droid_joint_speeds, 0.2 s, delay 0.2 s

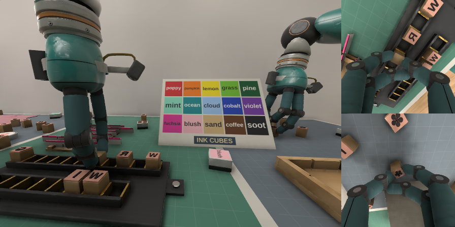R joints 99 74 -62 95 105 -88 -139, 525 -233 31, -12 22 -97, -99 -7 11, 0, tips 0 -14 146, 12 14 147, -12 -11 127. L joints 119 72 -79 142 -84 81 -55, 339 137 34, 2 -1 -100, -88 -47 -1, 0, tips 0 14 145, 12 -15 147, -12 11 127. Torso joints 347. Base. Camera 183 8 124, 98 9 -19, 9 -100 0

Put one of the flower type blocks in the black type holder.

[0.00, 0.00, 0.00, 0.00, 0.00, 0.00, 0.00, 1.00, 0.000, 0.000, 0.000, 0.000, 0.000, 0.000, 0.000, 0.000, 0.000, 0.00, 0.00, 0.00, 0.00, 0.00, 0.00, 0.00, 0.95, 0.000, 0.105, 0.018, 0.000, -0.068, 0.014, 0.000, 0.000, 0.000, 0.000, 0.000, 0.000, 0.00]
